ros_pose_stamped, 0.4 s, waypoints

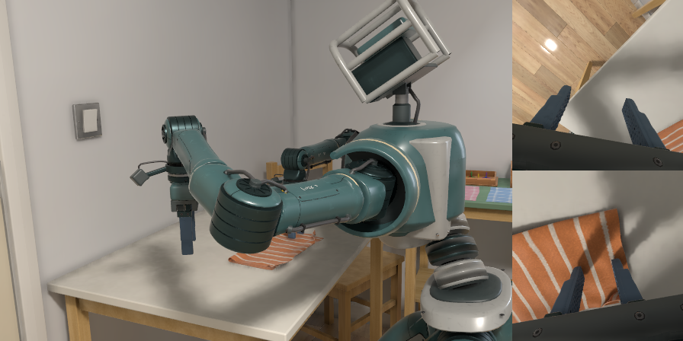R 344 -160 800, 0 0 -100, -15 -99 0, 38. L 359 346 932, 0 1 -100, 50 -86 -1, 70. Base. Camera -169 1098 1237, 44 -88 -19, -90 -44 -4
right_pose: {position: {x: 0.3436, y: -0.1598, z: 0.8003}, orientation: {x: 0.997, y: -0.076, z: 0.000, w: 0.002}}
right_gripper: {position: 0.0380}
left_pose: {position: {x: 0.3591, y: 0.3456, z: 0.9324}, orientation: {x: -0.966, y: -0.260, z: 0.000, w: 0.005}}
left_gripper: {position: 0.0695}
base: {forward: 0.0000, left: 0.0000, turn_left: 0.000}

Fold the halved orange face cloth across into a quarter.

right_pose: {position: {x: 0.3426, y: -0.1594, z: 0.7890}, orientation: {x: 0.997, y: -0.076, z: 0.000, w: 0.002}}
left_pose: {position: {x: 0.3589, y: 0.3457, z: 0.9323}, orientation: {x: -0.966, y: -0.260, z: 0.000, w: 0.005}}
